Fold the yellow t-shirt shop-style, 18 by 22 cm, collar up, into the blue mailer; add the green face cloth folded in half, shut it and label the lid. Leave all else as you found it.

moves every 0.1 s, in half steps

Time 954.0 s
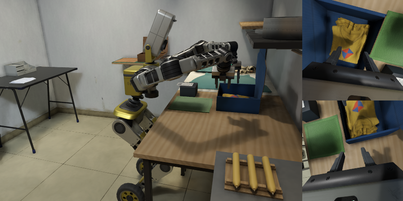C520 R594595556515588544594500467051e520555503 L618600597505599491405508532066e586554667

L468494563507500498500e489490561
L465496566508500500493e486492561
L463496569507500501500e484494564
L463498566506500500500
L475500542
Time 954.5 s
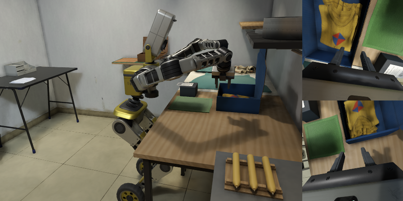C520 R594595556515588544594500467051e520555503 L608599615507600497406507532051e582553685

hold
L500500500
hold
L504500498
L524504486501500501500
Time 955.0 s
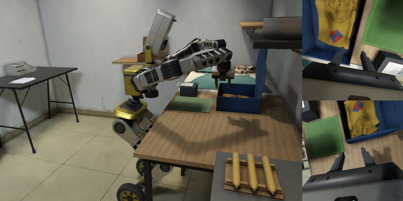C520 R594595556515588544594500467051e520555503 L607599617507600497406507532051e582553686

L543508475503500503497
L549512472502500504500
L546514472502500504500
L542516476502500504500
L537520478
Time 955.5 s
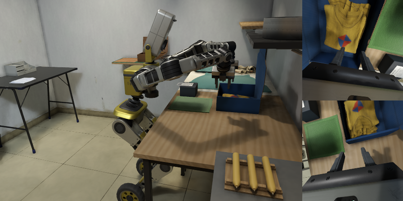C520 R594595556515588544594500467051e520555503 L619602610502600499405502532048e586556674

L531524482500500503500e507508466
L525524485500500503497
L521528487501500501500
L517536488
L514546491
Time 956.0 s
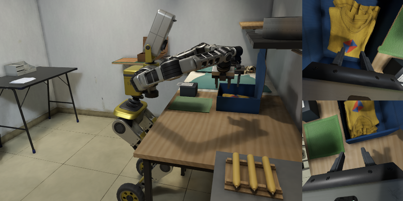C520 R594595556515588544594500467051e520555503 L626610605500600500405500532045e588559666

L511552491
L510554493
L508552494
L507546496
L506538497e503512497
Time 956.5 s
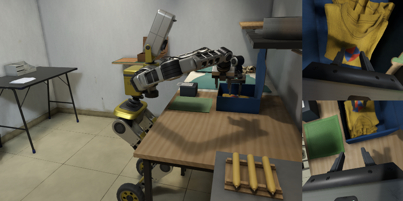C520 R594595556515588544594500467051e520555503 L628624603500600500405500532045e590567664

L501530499
L500524500
L500522500
L500518500
L500514500
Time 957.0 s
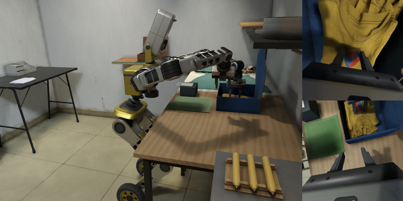C520 R594595556515588544594500467051e520555503 L629631603500600500405500532045e591569664

L501512501
hold
hold
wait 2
L500502500500500500506
L501502499500500500510
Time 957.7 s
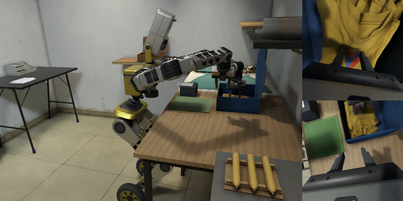C520 R593595556515588544594500467051e520555503 L629632603500600500405500532047e591570664

L503502500
L503504500500500500506
L503504500
L504502498500500500505
hold
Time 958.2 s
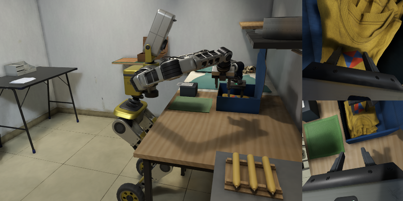C520 R593595556515588544594500467051e520555503 L629632603501600500405501532064e591570664

L501504499499500501505
L503504497
hold
hold
hold
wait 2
